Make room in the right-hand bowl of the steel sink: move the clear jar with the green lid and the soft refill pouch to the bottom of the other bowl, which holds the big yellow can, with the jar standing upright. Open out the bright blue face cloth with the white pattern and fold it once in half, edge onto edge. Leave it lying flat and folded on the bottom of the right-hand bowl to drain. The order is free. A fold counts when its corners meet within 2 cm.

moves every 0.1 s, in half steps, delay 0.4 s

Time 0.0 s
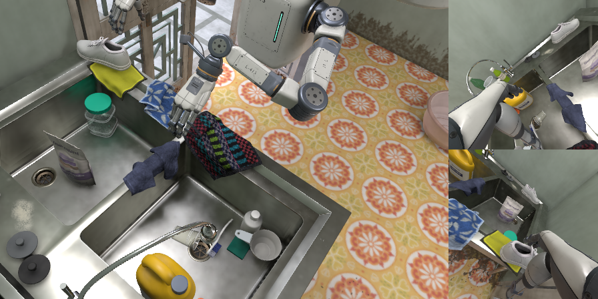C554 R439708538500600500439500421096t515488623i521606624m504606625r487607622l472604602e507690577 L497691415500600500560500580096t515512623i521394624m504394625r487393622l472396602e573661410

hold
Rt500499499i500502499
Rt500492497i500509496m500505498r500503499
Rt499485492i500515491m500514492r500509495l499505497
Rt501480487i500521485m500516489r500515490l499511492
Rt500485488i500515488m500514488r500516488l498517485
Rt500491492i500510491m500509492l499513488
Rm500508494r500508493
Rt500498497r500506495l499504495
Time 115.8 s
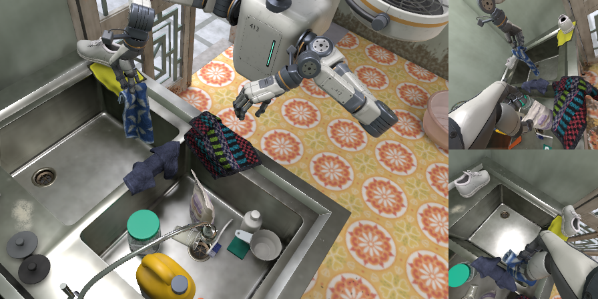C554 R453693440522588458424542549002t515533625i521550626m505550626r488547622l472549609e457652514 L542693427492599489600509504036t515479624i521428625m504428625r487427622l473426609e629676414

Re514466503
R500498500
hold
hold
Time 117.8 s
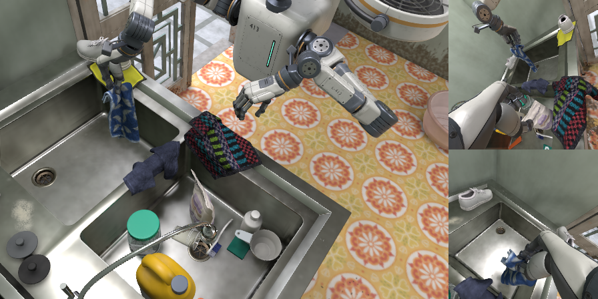C554 R442693437504597476412515546002t516534625i521551626m504550627r488547622l472549609e465639505 L542693427492599489600509504036t515479624i521428625m504428625r487427622l473426609e629676414

R492506488506496507500
hold
R499500497
hold
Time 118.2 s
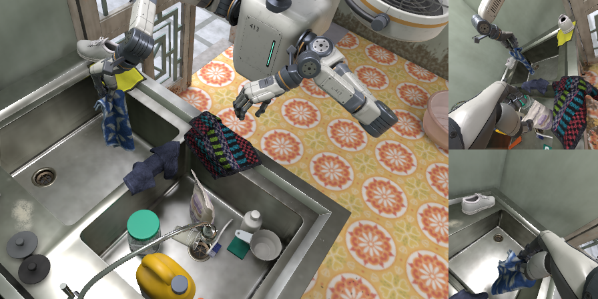C554 R438695432496599485409502541002t516534625i521552626m504551627r488547622l472549609e468641496 L542693427492599489600509504036t515479624i521428625m504428625r487427622l473426609e629676414

hold
hold
hold
R500506500e503504499 L500506500e500506500
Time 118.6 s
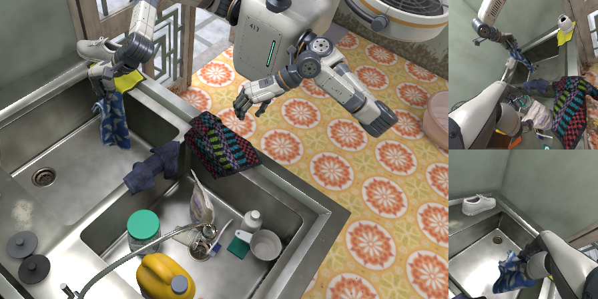C554 R437696431495599487409501541002t516535625i521552626m504551627r488547622l472549609e469642495 L542693427492599489600509504036t515479624i521428625m504428625r487427622l473426609e629676414

R500520500e503518499 L500520500e500520500
R500534500e500534500 L500534500e500534500
R500544500e498544499 L500544500e502542501
R500552500e498548499 L500554500e505546504
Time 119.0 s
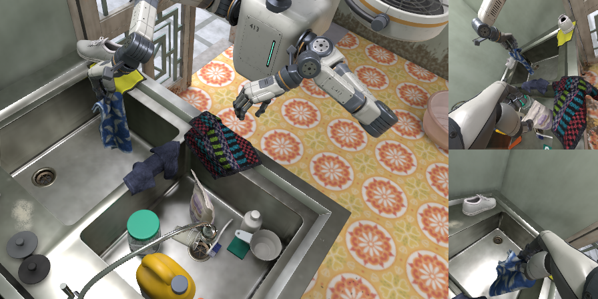C554 R437696431495599486409501541002t516535625i521552626m504551627r488547622l472549609e469642495 L542693427492599489600509504036t515479624i521428625m504428625r487427622l473426609e629676414

R500552500e498546499 L500552500e503546503
R499544502e500542500 L500544500e502542501
R499540502e500542500 L500540500e500540500
R500544500e500546500 L500544500e500544500
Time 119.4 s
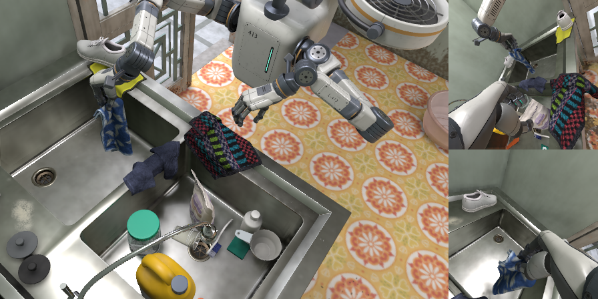C554 R437706431495599486409501541002t516535625i521552626m504551627r488547622l472549609e469651495 L542703427492599489600509504036t515479624i521428625m504428625r487427622l473426609e629685415

R500544500e501544498 L500542500e500544500
R500542500e501544498 L500542500e498546499
R500542500e501544498 L500544500e500546500
R500540500e501542498 L500540500e498544499
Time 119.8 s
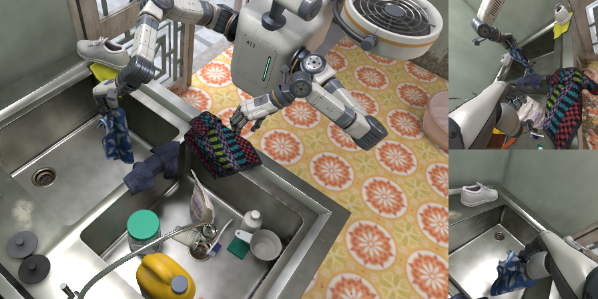C554 R437716431495599487409501541002t516535625i521552626m504551627r488547622l472549609e468661495 L542713427492599489600509504036t515479624i521428625m504428625r487427622l473426609e629694415

R500530500e503538499 L500530500e493540495
R500514500 L500514500e495526496
Le498504499
hold
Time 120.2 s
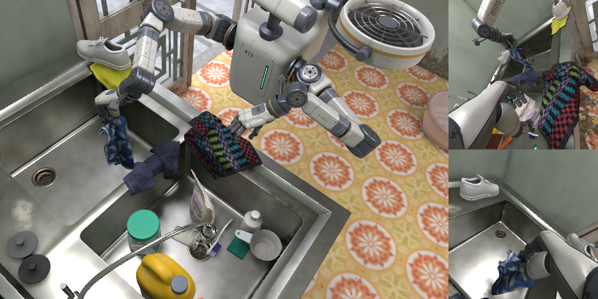C554 R437725431495599487409501541002t516535625i521552626m504551627r488547622l472549609e469670495 L542722427492599489600509504036t515479624i521428625m504428625r487427622l473426609e629704415

hold
hold
hold
hold
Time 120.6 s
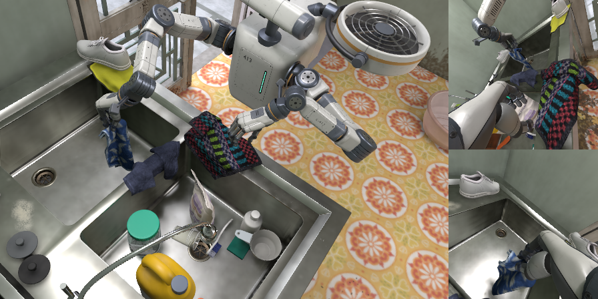C554 R437727431495599486409501541002t516535625i521552626m504551627r488547622l472549609e469673495 L542724427492599489600509504036t515479624i521428625m504428625r487427622l473426609e629707414

hold
hold
hold
hold
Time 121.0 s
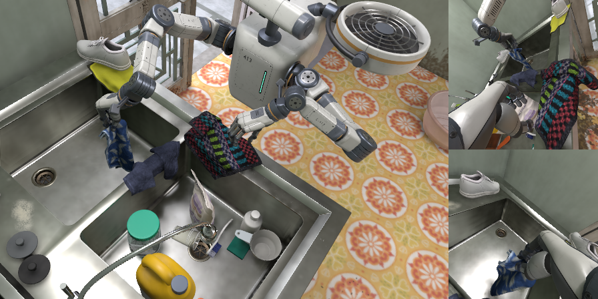C554 R437727431495599486409501541002t516534625i521552626m504551627r488547622l472549609e469673495 L542724427492599489600509504036t515479624i521428625m504428625r487427622l473426609e629707414

hold
R500504496
R496510488
R493518478499500502500
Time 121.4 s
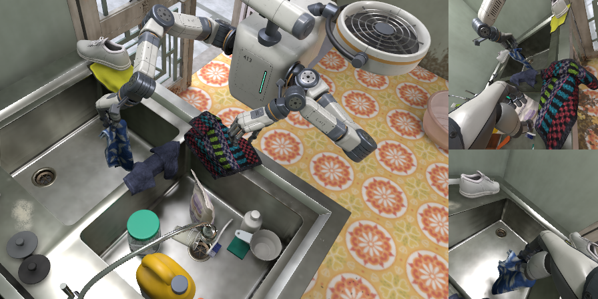C554 R437727431495599486409501541002t516534625i521552626m504551627r488547622l472549609e469673495 L542724427492599489600509504036t515479624i521428625m504428625r487427622l473426609e629707414

R490524471497500503500
R487530467496500505500
R485532465494500504500
R486532463
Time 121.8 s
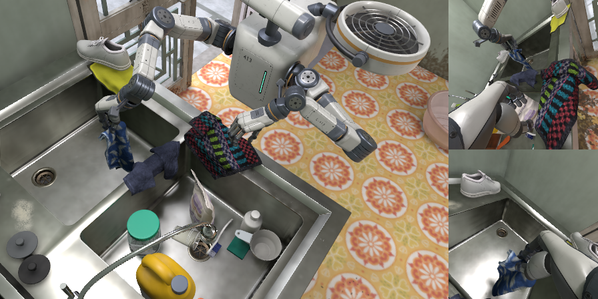C554 R436729429494599486409500541002t516534625i521552626m504551627r488547622l472549609e470675493 L542724427492599489600509504036t515479624i521428625m504428625r487427622l473426609e629707414

R488532464495500502500
R487532465494500504500
R485532465496500505500
R485532465497500503500
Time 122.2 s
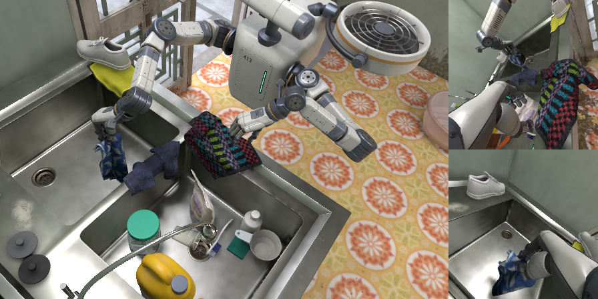C554 R433736421492598483409500541002t516535625i521552626m504551627r488547622l472549609e472681486 L542724427492599489600509504036t515479624i521428625m504428625r487427622l473426609e629707414

R487532465495500502500
R487528478497500503500
R486526491
R486524508500504500500
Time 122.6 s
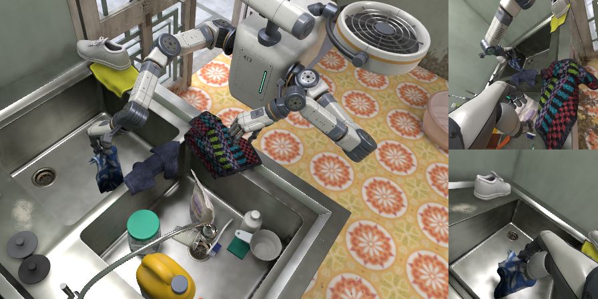C554 R430743413490598480409499541002t516535625i521552626m504551627r488547622l472549609e477690478 L542724427492599489600509504036t515479624i521428625m504428625r487427622l473426609e629707414

R486522525501506498500
R487520536503506499500
R488518538503506497500
R490520539504506495500
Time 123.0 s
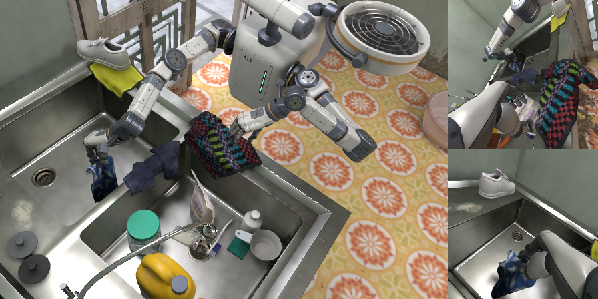C554 R427749411489597479409499542002t516535625i521552626m504551627r488547622l472549609e481697474 L542724427492599489600509504036t515479624i521428625m504428625r487427622l473426609e629707414

R489520541504506495500
R487522540503506497500
R487524542503508497500
R487530546504512495500
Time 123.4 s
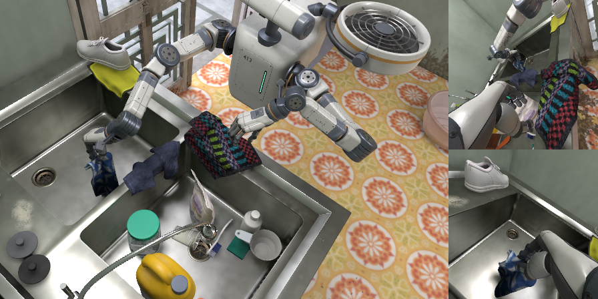C554 R425753419491598482411500546002t516535625i521552626m504551627r488547622l472549609e473695480 L542724427492599489600509504036t515479624i521428625m504428625r487427622l473426609e629707414

R487534546504516495500
R486538548504520495500
R486542550504520495500
R486542548503520497500
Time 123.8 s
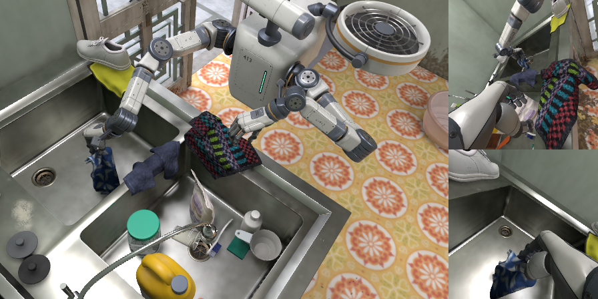C554 R422759428492599485414501552002t515535625i521552626m504551627r488547622l472549609e468695486 L542724427492599489600509504036t515479624i521428625m504428625r487427622l473426609e629707414

R487542546503520499500
R486542548502522501500
R488542549502522501500
R489544547504522501500
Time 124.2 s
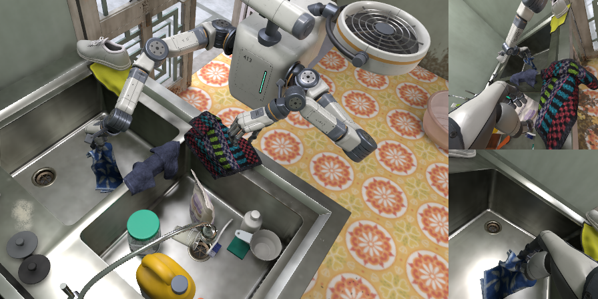C554 R419768439493599488423503564002t515535625i521552626m504551627r488547622l472549609e465699490 L542724427492599489600509504036t515479624i521428625m504428625r487427622l473426609e629707414

R488544545503522503500
R487542546501520503500
R486540548501520503500
R487536546502518501500
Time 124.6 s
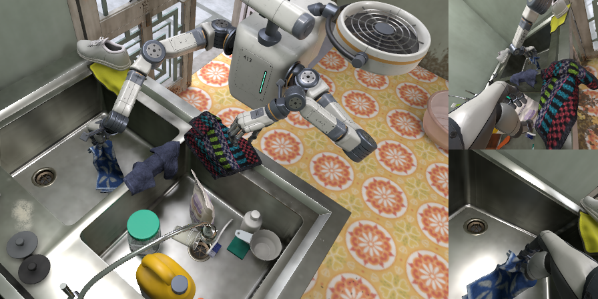C554 R416777450491599491434501576002t514535625i521551626m504552627r488547622l472549609e463705493 L542724427492599489600509504036t515479624i521428625m504428625r487427622l473426609e629707414

R487534546501518498500
R486530548501518498500
R487528546501516498500
R487530546501516498500
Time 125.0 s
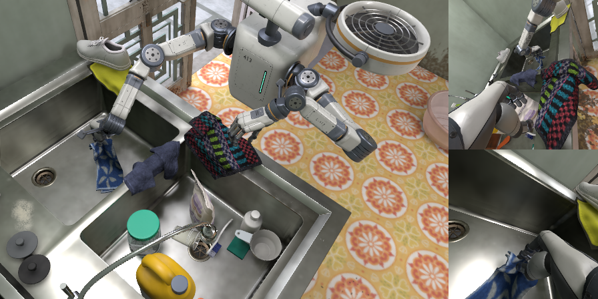C554 R413786460488599494446499584002t514535625i521551626m504552627r488547622l472549609e462710495 L542724427492599489600509504036t515479624i521428625m504428625r487427622l473426609e629707414

R488530543501514498500
R491530535501510498500
R493528525501508498500
R496526516
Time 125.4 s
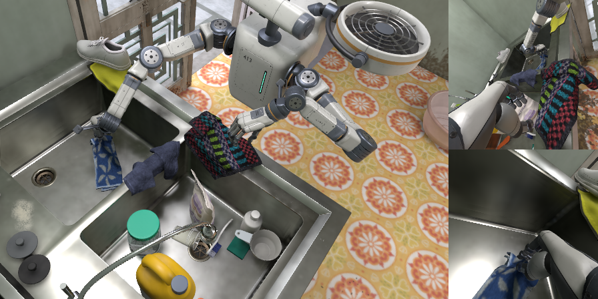C554 R410793470489599496457499590002t513535625i521551626m504552627r488547622l472549609e461714499 L542724427492599489600509504036t515479624i521428625m504428625r487427622l473426609e629707414

R498526510
R498520506
R499512502
R499506502
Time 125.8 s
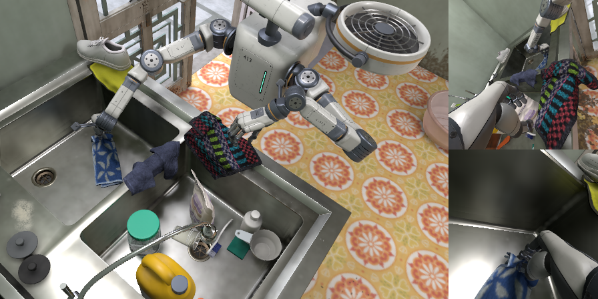C554 R409799476490599497463500593002t513535625i521551626m504552627r488547622l472549609e462719499 L542724427492599489600509504036t515479624i521428625m504428625r487427622l473426609e629707414

hold
hold
hold
R500502500
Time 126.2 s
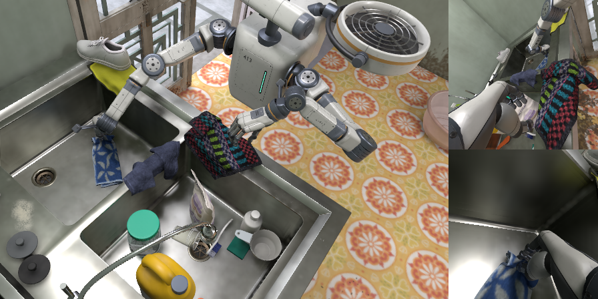C554 R409802477490599497463499593002t513535625i521551626m504552627r488547622l472549609e463722499 L542724427492599489600509504036t515479624i521428625m504428625r487427622l473426609e629707414

R499506502501500498500
R499508502501500496500
R499510502500502496500
R499510504
R499510502501500498500
R500510500
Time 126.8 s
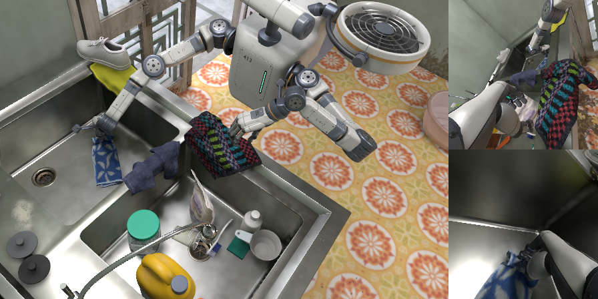C554 R408803478491600497463499593002t513535625i521551626m504552627r488547622l472549609e465723497 L542724427492599489600509504036t515479624i521428625m504428625r487427622l473426609e629707414

R500510500e531526475
R502510501e524522481
R502506501e506506496
Re493498506
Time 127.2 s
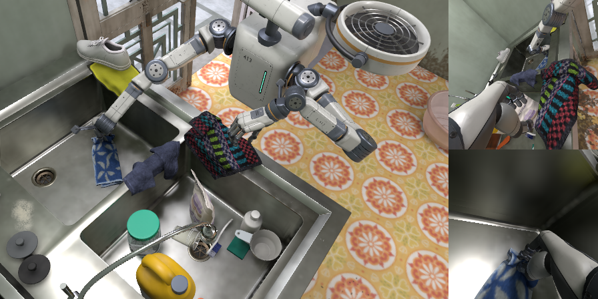C554 R408805478494600497463500593002t513535625i521551626m504552627r488547622l472549609e468727495 L542724427492599489600509504036t515479624i521428625m504428625r487427622l473426609e629707414

hold
hold
R502504501
hold
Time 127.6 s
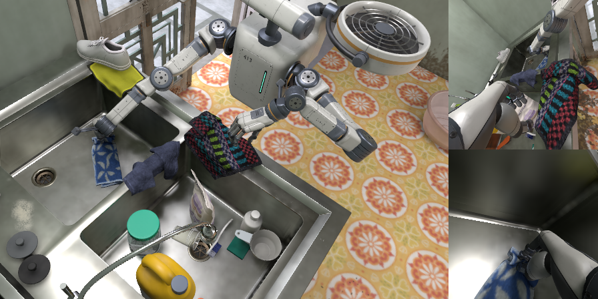C554 R408806478493600497463500593002t513535625i521551626m504552627r488547622l472549609e470729493 L542724427492599489600509504036t515479624i521428625m504428625r487427622l473426609e629707414

R501504503t505531486i498483492m500489494r500502500l499502501
R500504504499500502500t503513494i500499498m499504498r499511501l498511502
R500504506499500504500t502491500i500516501m500515500r499522502l499522501
R499502508t502481501i500523500m501526501r500521500l501523499
R497502507499500502500t502479501i498522499m501521499r501515499l501514499
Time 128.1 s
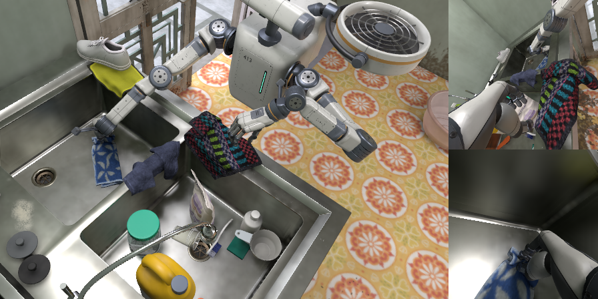C554 R408806478493600497463500593002t513535625i522551626m504552627r488548622l472550610e470729493 L542724427492599489600509504036t515479624i521428625m504428625r487427622l473426609e629707414

R497502507t501483499i498517497m501516497r501511498l502508499
R498502506t500490498i498511497m501509497l501505499
R498502506
R497502507t500501500i500503501m500505501r500500501l500501500
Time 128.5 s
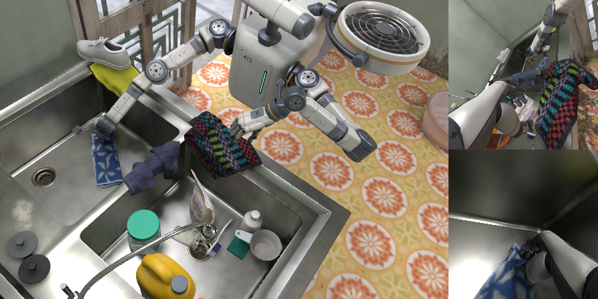C554 R408806479491600497463500593038t515520625i522573626m504574626r487571622l472574610e466726498 L542724427492599489600509504036t515479624i521428625m504428625r487427622l473426609e629707414

R497502507t500514500i501494502m499499502l500499500
R498500506t501526497i501487501m499494501r500499500
R498500506t502533492i500482498m500490499
R498502506t502524493i500486498m500492499r500498500l500498500
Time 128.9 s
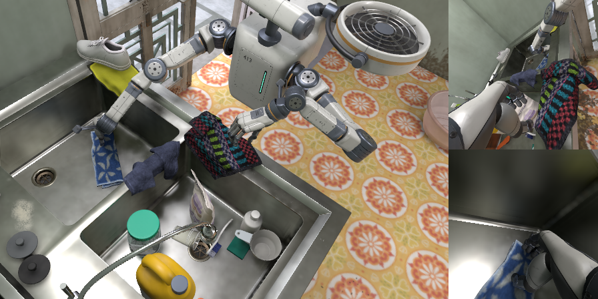C554 R408807480491600497463500593056t515512623i520584624m505582624r488577621l473579609e465726499 L542724427492599489600509504036t515479624i521428625m504428625r487427622l473426609e629707414

R496502505t500507499i500493499m500494500r500495500l500495500
R498502506t499496503i500498500r500493500l500493500
R498500506t499493504i500499501r500494500l500494500
R499500504t499493503i500501501r500495500l500496500
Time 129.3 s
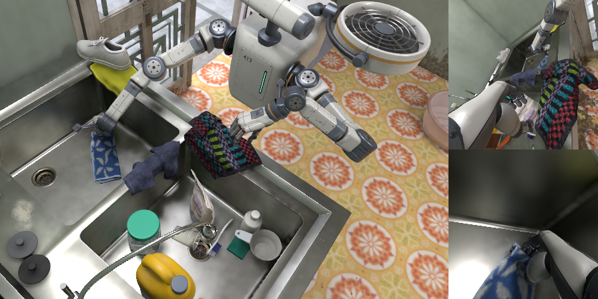C554 R407807482491600497463500593011t517544618i520567624m504573624r488575621l473577609e464725500 L542724427492599489600509504036t515479624i521428625m504428625r487427622l473426609e629707414

Rt499494502m500500501l500497500
Rr500497500l500497500
Rt500496501
Ri500501500
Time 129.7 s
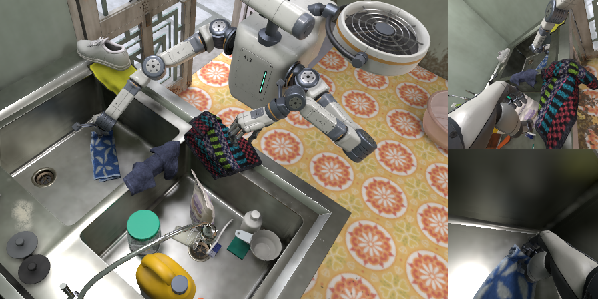C554 R407807483491600497463500593015t516538622i520566625m504570624r488568622l473569609e463725501 L542724427492599489600509504036t515479624i521428625m504428625r487427622l473426609e629707414

Rt500497501i500502500
Rt500497501
Rt500497501i500502501m500501501r500501500l500501500
Rt500490501i501507501m500507501r499508501l500506501
Rt500481501i501514501m500513501r500512501l500516501
R499502502t500479500i500516500m500515500r500516500l500518500
Rt500482500i500513500m500513500r500513499
